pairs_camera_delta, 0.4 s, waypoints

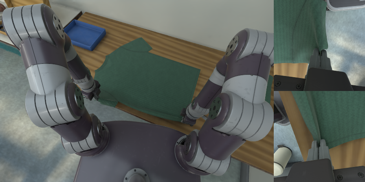R 266 164 745, 0 47 88, 39 -81 43, 6. L -231 36 750, 0 46 89, -39 82 -42, 6. Base. Head 8 62. Camera 788, 0 -47 -88

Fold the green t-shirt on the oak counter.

R: position x=+8 y=-25 z=-7 rotation rx=-0.3 ry=+0.3 rz=+0.3 grip=+1 | L: position x=+25 y=-72 z=-20 rotation rx=+0.0 ry=+0.1 rz=-0.3 grip=+2 | base forward=+0 left=+0 turn_left=+0.0 | head pan=+0.4 tilt=-0.1
